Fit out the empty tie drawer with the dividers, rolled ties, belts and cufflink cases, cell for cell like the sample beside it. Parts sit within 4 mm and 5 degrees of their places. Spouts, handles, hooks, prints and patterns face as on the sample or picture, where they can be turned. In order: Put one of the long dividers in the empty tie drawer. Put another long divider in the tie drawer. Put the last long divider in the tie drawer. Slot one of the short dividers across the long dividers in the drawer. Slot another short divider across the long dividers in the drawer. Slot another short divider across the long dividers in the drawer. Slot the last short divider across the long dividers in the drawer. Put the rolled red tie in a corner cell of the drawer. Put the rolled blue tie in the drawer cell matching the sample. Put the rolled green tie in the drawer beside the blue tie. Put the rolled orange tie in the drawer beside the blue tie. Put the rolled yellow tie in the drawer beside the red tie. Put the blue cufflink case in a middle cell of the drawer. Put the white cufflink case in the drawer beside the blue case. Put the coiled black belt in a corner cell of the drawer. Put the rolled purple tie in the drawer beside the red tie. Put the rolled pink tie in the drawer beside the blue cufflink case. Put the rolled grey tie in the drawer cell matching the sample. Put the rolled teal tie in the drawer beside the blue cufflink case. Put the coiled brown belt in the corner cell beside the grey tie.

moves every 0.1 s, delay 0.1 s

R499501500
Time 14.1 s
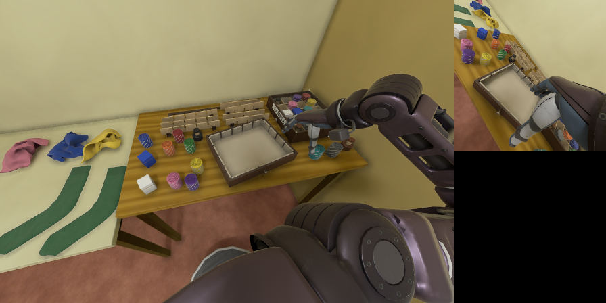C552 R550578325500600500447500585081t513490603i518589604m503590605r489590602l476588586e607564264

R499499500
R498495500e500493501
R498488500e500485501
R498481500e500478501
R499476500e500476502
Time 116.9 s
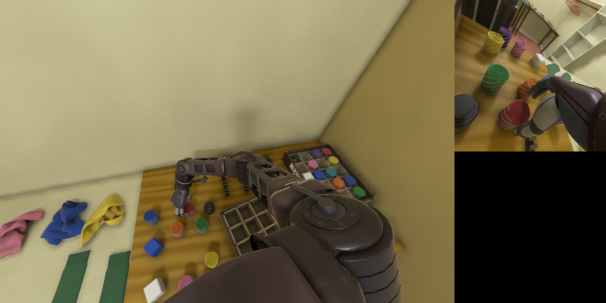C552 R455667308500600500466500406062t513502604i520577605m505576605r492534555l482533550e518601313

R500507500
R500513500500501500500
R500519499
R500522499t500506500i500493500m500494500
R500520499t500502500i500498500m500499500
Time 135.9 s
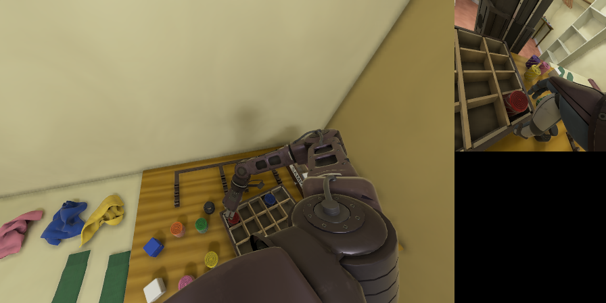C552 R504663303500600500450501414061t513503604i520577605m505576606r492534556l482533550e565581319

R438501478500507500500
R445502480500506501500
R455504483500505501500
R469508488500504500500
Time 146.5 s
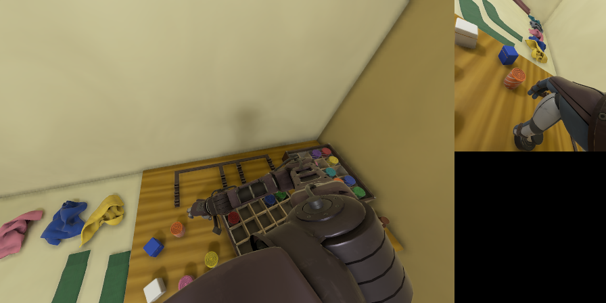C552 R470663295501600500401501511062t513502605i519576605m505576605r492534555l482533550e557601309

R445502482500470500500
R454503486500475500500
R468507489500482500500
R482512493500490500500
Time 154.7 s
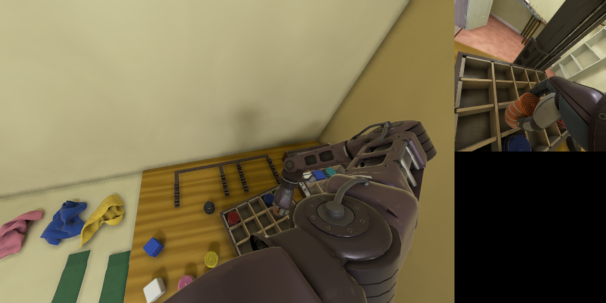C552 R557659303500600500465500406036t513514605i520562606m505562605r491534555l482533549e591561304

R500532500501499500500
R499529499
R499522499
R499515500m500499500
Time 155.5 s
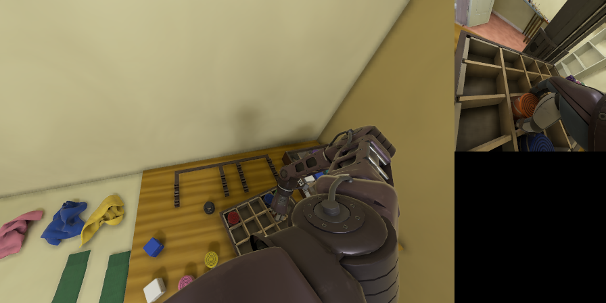C552 R557673303500600500466501406044t512511605i520567606m506567606r491534555l482533550e583571310

Ri500508499
Rt500496499i500508499
Ri500508499m500502499
R499498499i501508500m499503500
R499492498t501496500i501508500
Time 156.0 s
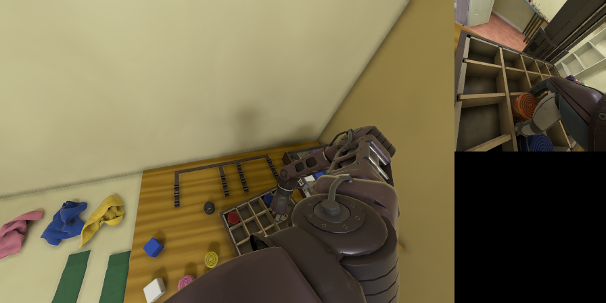C552 R557673304500600501466501406054t512506604i519571605m506573605r491534556l482533550e583571310

R500481498t500498500
R500469499t500501500i500499500m500499500
R499461500i500496500
R499458500
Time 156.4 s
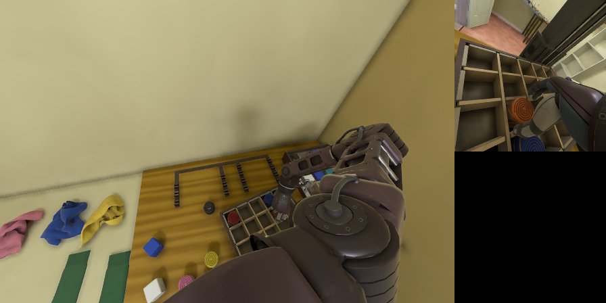C552 R557666303500600501466501406061t513503604i520578605m505575605r491534556l482533550e587566308

R499463500
R499473499
R499484500
hold
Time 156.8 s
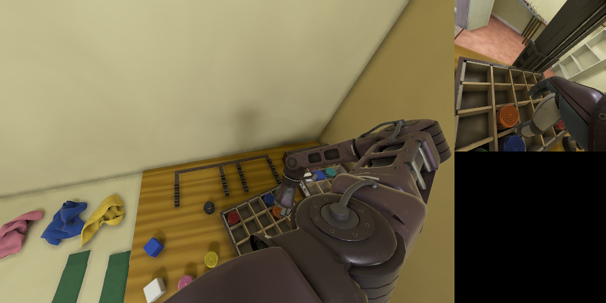C552 R557652303500600501466501406058t513504604i520575605m505574605r491534556l482533550e594558301

R499499500
hold
hold
R499504500
R499510500e501508498
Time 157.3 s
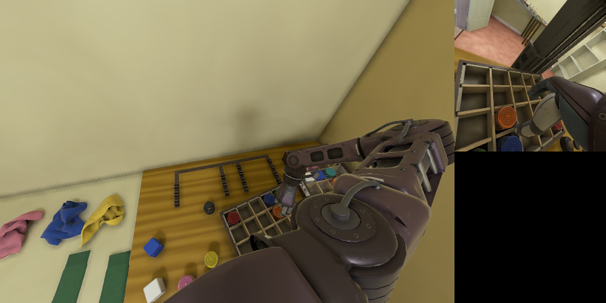C552 R557650303500600501466501406058t513504604i520575605m505574605r491534556l482533550e594557300

R499518500e502516498
R499524500e502522497
R499522500e502521497
R499517499e502516497
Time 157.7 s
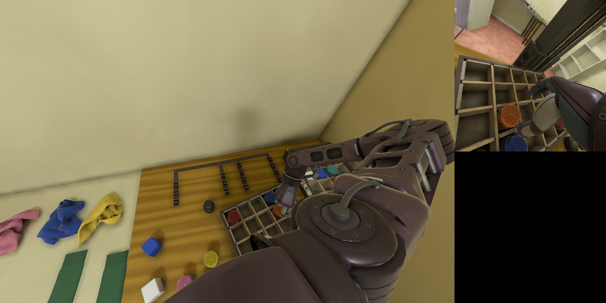C552 R557650303500600501466501406058t513504604i520575605m505574605r491534556l482533550e594557301

hold
hold
R499501500
hold
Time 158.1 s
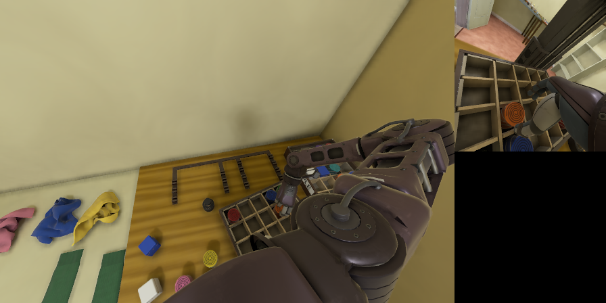C552 R557649303500600501466501406058t513504604i520575605m505574605r491534556l482533550e595557300

hold
hold
B496503500
B489509500
B478517501
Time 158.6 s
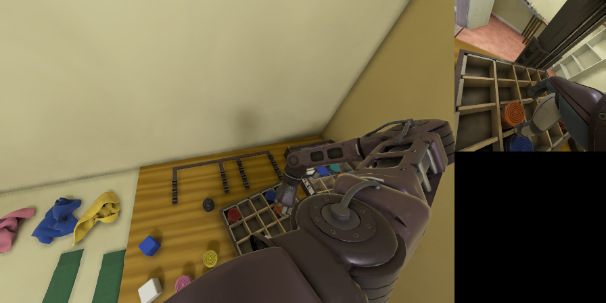C552 R557650303500600500466501406058t513504604i520575605m505574605r491534556l482533550e594557300

B468525501
B460532501
B455536501
B450539501
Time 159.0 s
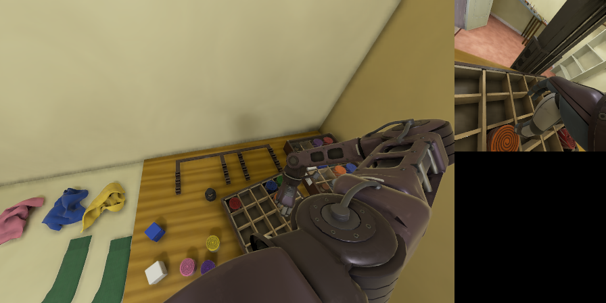C552 R557650303500600500466501406058t513504604i520575605m505574605r491534556l482533550e594557299

B448540501
B449540501
B453537501
B458533501
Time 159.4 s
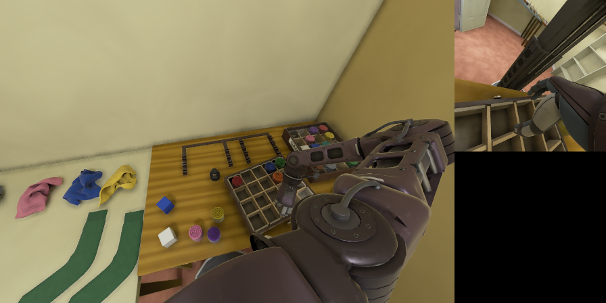C552 R557650304500600501466501406058t513504604i520575605m505574605r491534556l482533550e594557301

B466527500
B474520500
B485512500
hold
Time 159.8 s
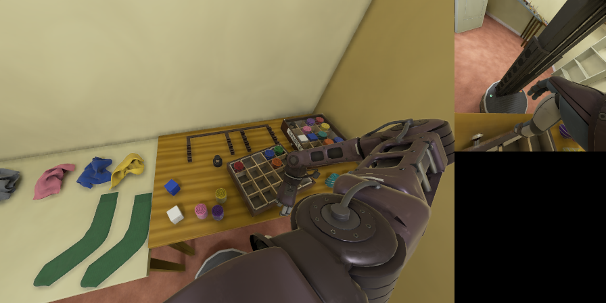C551 R557650304500600501466501406058t513504604i520575605m505574605r491534556l482533550e595557302

hold
hold
hold
hold
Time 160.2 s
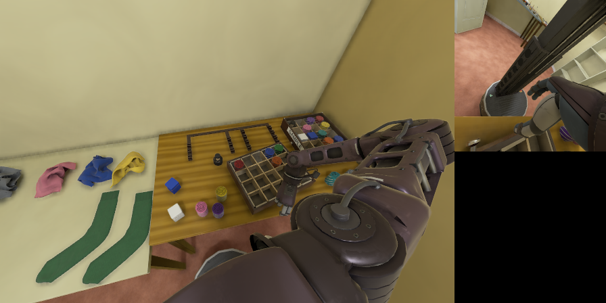C552 R557650304500600500466500406058t513504604i520575605m505574605r491534556l482533550e594557300

hold
hold
hold
R494502502500502500500t500498500i500501500m500502500
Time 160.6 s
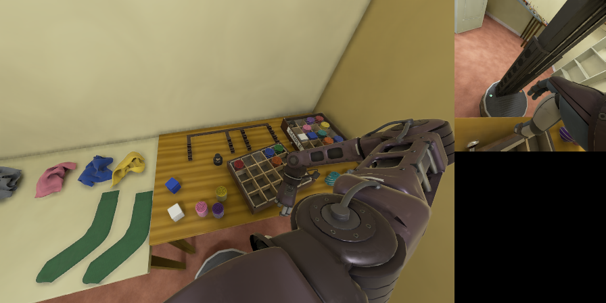C552 R557650304500600501466501406058t513504604i520575605m505574605r491534556l482533550e594557301

R486502504500505500500i500502500
R476503507500508500500
R467504510500511500500
R457506513500515500500
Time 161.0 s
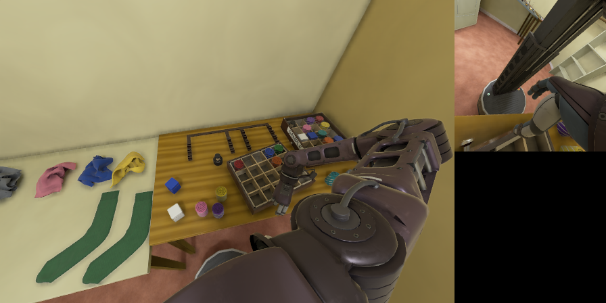C552 R552650305500600501461501408061t512503604i520576605m505576605r491534556l482533550e593558302

R450507516500518500500
R445508518500520500500
R441508519500522500500
R440507519500522501500
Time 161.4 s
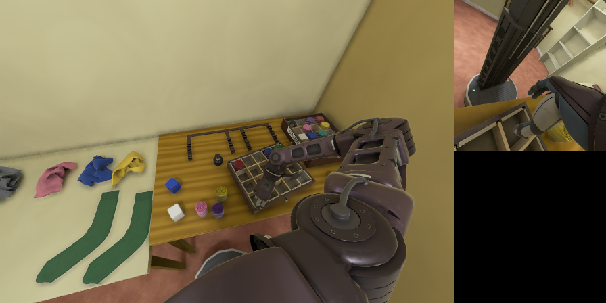C552 R534653311501600500441501419061t512503604i520576605m505576605r491534556l482533550e586563310

R441507518501522501500e472511520
R442507518501521501500e470509520
R445507517501520500500
R452507515500517500500
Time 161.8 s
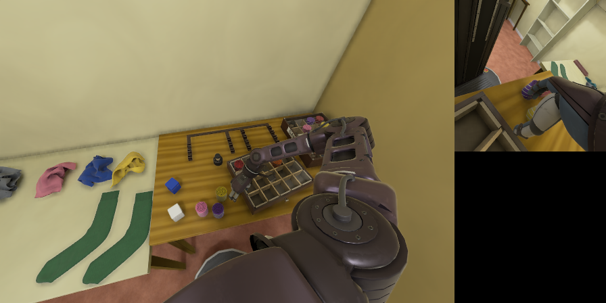C552 R511655318501600500420500440061t512503604i520576605m505576605r491534556l482533550e574569318

R460505512500515501500
R471504509500511501500
R482503505501507500500
R490502502501503500500
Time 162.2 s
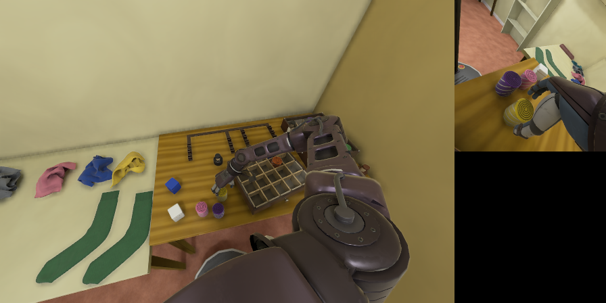C552 R496657323500600499409500458061t512503604i520576605m505576605r491534556l482533550e564572323

hold
hold
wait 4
R501501499
hold
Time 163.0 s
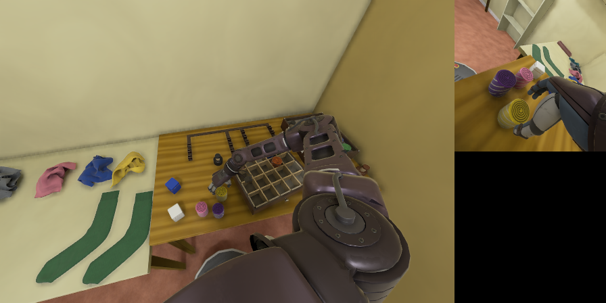C552 R493657324500600500408500460061t512503604i520576605m505576605r491534556l482533550e562573323

hold
hold
R499507499500501500500
R499513499
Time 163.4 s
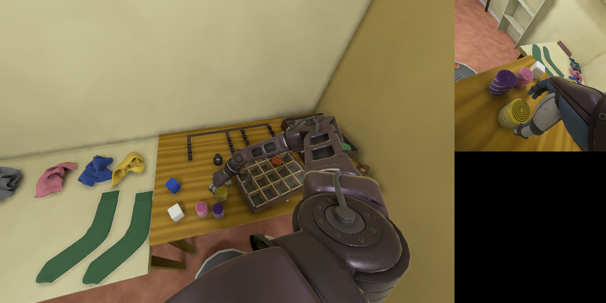C552 R493657324500600500408500460061t512503604i520576605m505576605r491534556l482533550e562573323

R499520499
R500522499t500506500i500493500m500494500
R500520499i500488500m500489500
R500515499t500506500i500494500m500493500
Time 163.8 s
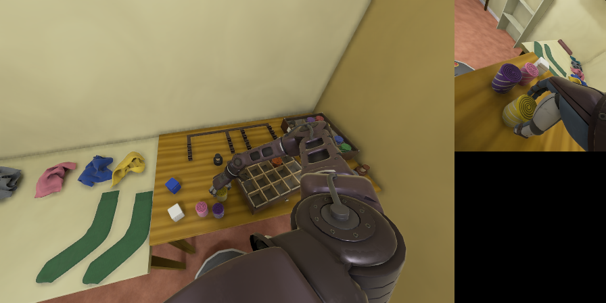C552 R493665324500600500408500461055t513505604i520572605m505573605r491534556l482533550e561577323

Rt500505500i500495500m500495500
Rt500505500
Rt500502500i500499500m500499500
Rt500503500i500499500m500498500r500500499l501500499
Ri500498500r500500498l501500498
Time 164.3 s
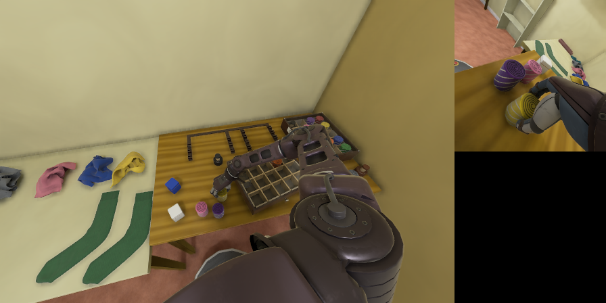C552 R493667324500600500408500461042t513511604i520566605m505566605r491534555l482533550e560580322

hold
Rt500503500i500498500m500498500r500500498
Ri500498500l500500499
Rm500498500
Rt500503500i500498500
Rt500502500m500498500
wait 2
R499495500r500500501l500500501e500491504
R499486500
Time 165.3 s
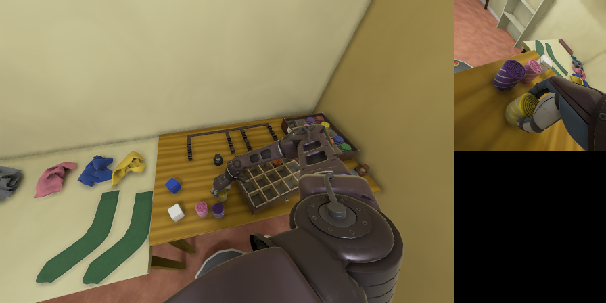C552 R493667324500600500408500461037t512514604i520563605m505563606r492534553l482533548e560580322

R499472500
R499462500
R497456504500504500500
R495457508500509500500
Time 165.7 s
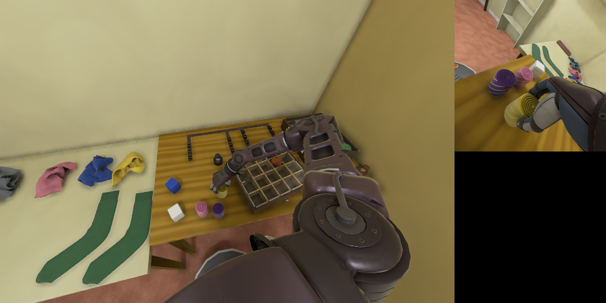C552 R493655324500600500408500461037t512514604i520563605m505563606r492534554l482533549e562572323

R492469516500516500500
R489482524499523500500r500500501e499482504
R486494531499530500500e493486506
R485499535500535500500t500501500e492494505
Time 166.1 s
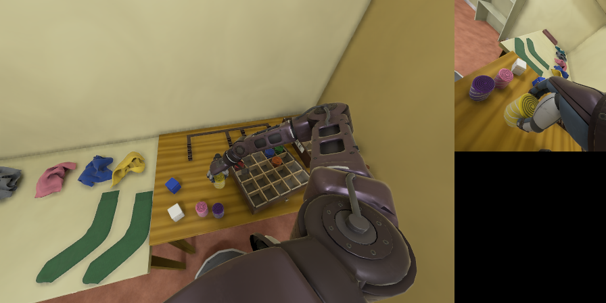C552 R490644332500600500401500485037t512514604i520563605m505563606r492534554l482533549e565564325

R487501534500537500500
R489501533500538500500
R493501532500540500500
R495502532501542500500
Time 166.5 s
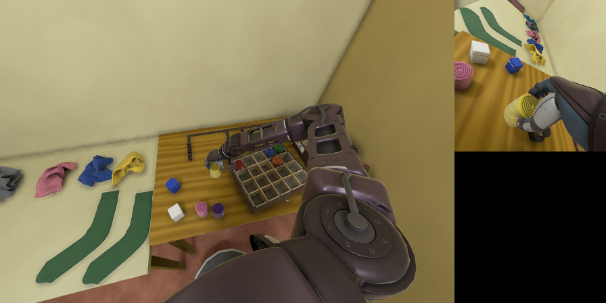C552 R485644345500600499406501533037t512513605i520563605m505563606r492534555l482533549e562565325

R498502531501543500500
R501502529501543500500
R504502525500543500500e488512501
R508502522500543499500
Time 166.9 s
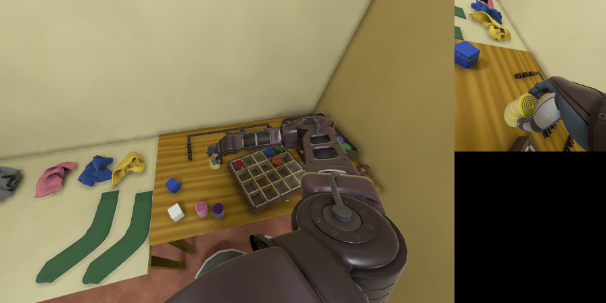C552 R485644357500600500439500579037t512513605i520563605m505563606r492534555l482533549e560574324

R511502520500543499500
R513502518501543499500
R516502515501543499500
R519502512500542499500e484503503
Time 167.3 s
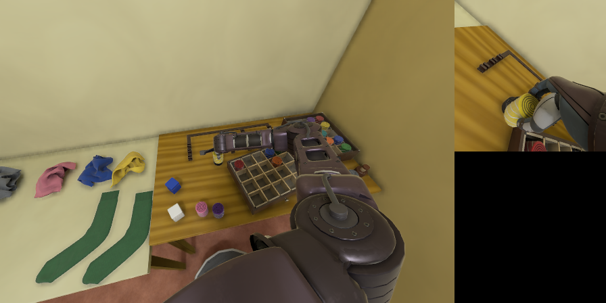C552 R489645366500600500491500600037t512513605i520563605m505563606r492534555l482533549e554578324

R522502510500543500500e483491508
R524502508500542500500e478473515
R527501506500542499500e475461518
R530499505500542499500e477461515
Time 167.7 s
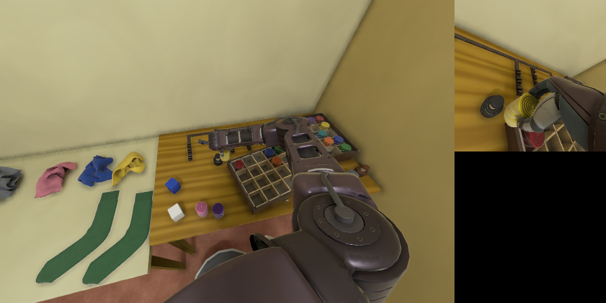C552 R498646370499600500546500589037t512513605i520563605m505563606r492534555l482533549e547577327

R534500503500543499500e479467511
R536500500500543499500e484477507
R538500498500542500500e490481505
R539501496500541500500e498486502
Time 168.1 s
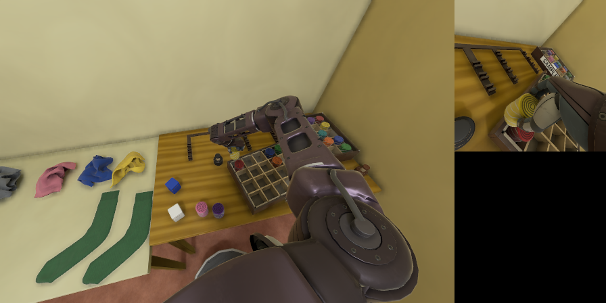C552 R512645371500600500587500549037t512513605i520563605m505563606r492534555l482533549e539564332

R538501495500538500500e503491501
R534501494499533500500e506493500
R526500494499525500500e506493500
R518500495500517499500e505496500
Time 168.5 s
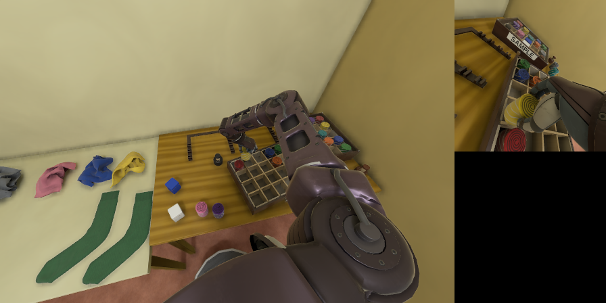C552 R526646369500600500600500502037t512514605i520563605m505563606r492534555l482533549e539561332

R510500496500509499500e504497500
hold
R500501499500501500500
hold
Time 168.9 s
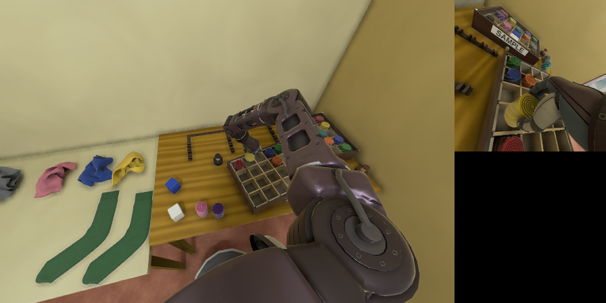C552 R529646368500600500600500490037t512514605i520563605m505563606r492534555l482533549e540560332

R499500499
hold
hold
hold
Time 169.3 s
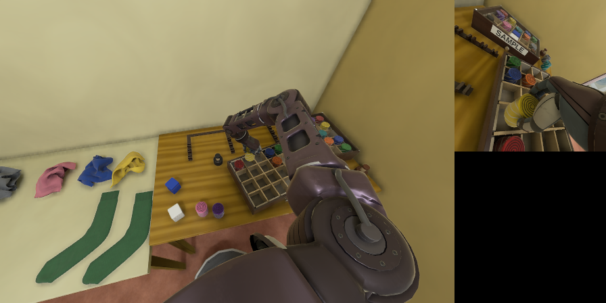C552 R529646369500600500600500490037t512514605i520563605m505563606r492534555l482533549e540560332

hold
hold
hold
hold
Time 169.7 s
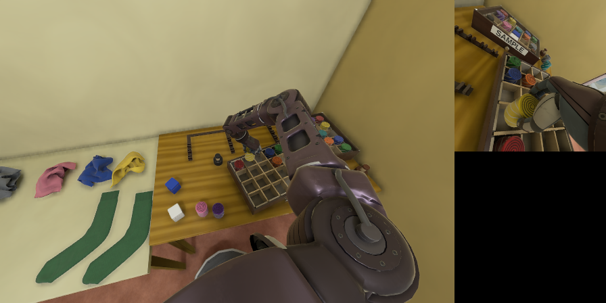C552 R529646369500600500600500490037t512514605i520563605m505563606r492534555l482533549e540560332

R500506497
R500513496
R500523496
R500529497
R500531498
